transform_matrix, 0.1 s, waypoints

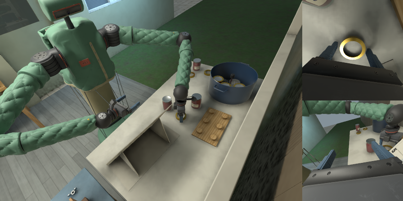R 542 17 991, -17 98 -14, 98 17 0, 110. L 736 248 795, 0 0 -100, 69 -72 0, 87. Base. Camera 1180 -261 1621, -60 40 -70, 66 74 -14
right matrix: -0.021 0.985 -0.172 0.542 0.138 0.173 0.975 0.017 0.990 -0.003 -0.140 0.991; gripper: 0.110
left matrix: 0.724 0.690 -0.001 0.736 0.690 -0.724 0.002 0.248 0.000 -0.002 -1.000 0.795; gripper: 0.087
base: 0.000 0.000 0.000

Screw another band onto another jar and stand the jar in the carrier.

right matrix: -0.021 0.985 -0.173 0.542 0.135 0.174 0.975 0.017 0.991 -0.003 -0.137 0.991
left matrix: 0.732 0.681 -0.005 0.736 0.681 -0.732 -0.005 0.248 -0.007 0.000 -1.000 0.795; gripper: 0.062
